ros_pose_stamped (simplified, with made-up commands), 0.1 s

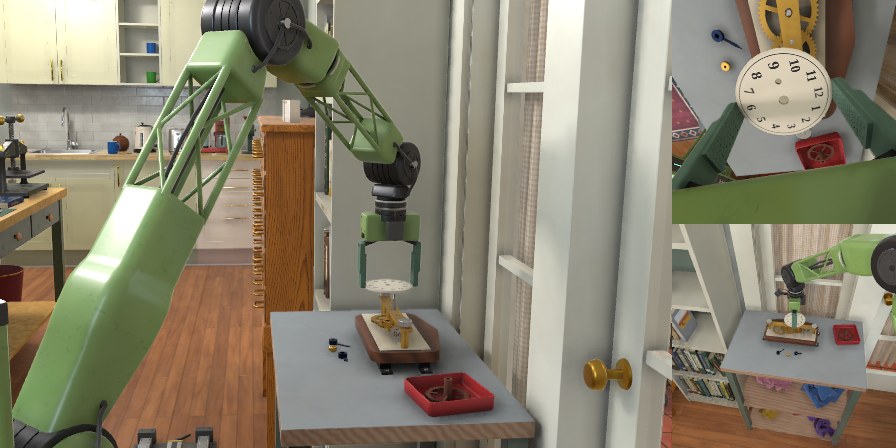R 834 84 154, -1 0 -100, 82 -58 -1, 98. Base. Camera -353 -889 526, 72 68 -16, 69 -72 1
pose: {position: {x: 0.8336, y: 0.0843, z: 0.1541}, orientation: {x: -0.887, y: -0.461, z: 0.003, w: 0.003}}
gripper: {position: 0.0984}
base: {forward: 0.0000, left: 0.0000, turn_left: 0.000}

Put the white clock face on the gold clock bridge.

pose: {position: {x: 0.8595, y: 0.0916, z: 0.1472}, orientation: {x: -0.899, y: -0.439, z: 0.000, w: 0.000}}
gripper: {position: 0.0888}
